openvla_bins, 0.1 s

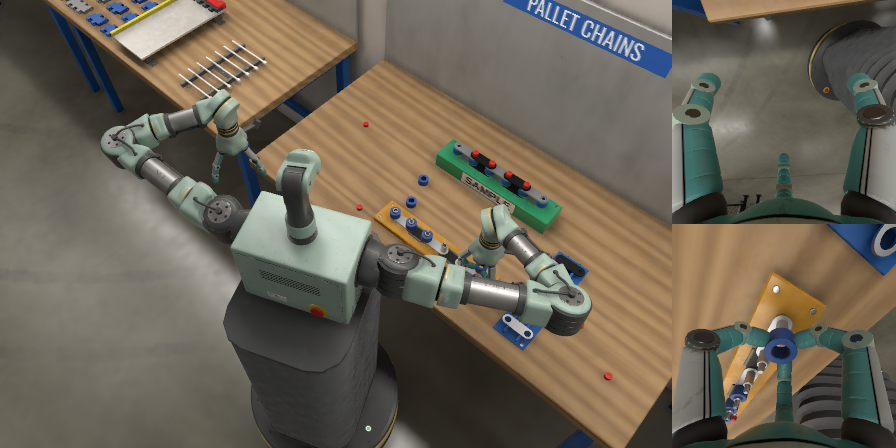R 409 127 1588, 4 56 83, -70 61 -38, 27, tips 0 -25 132, 17 10 132, -17 11 132. L -294 -178 1688, 4 56 83, 94 27 -23, 142, tips 0 82 147, 71 -41 147, -71 -41 147. Base. Camera 2294, -4 -56 -83

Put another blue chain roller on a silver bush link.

128 130 130 127 129 127 22 128 128 128 128 128 128 128 128 128 128 128 128 128 128 128 255 128 128 128 128 128 128 128 128 128 128 128 128
